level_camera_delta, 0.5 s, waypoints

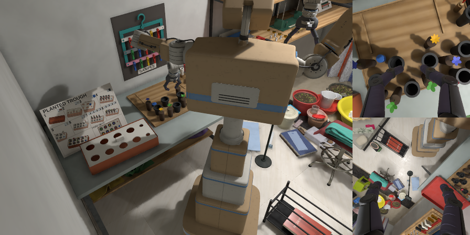R 571 600 1169, 0 100 0, -95 0 31, 126, tips 0 -74 146, 0 74 147. L -82 982 1411, -12 94 32, 93 -1 36, 36, tips 0 28 145, 0 -24 145. Base. Camera 1127, -4 66 75, 100 5 0

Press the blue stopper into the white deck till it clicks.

R500500500500500500500 L461503495499434500511t500504501i500493501 B500500500
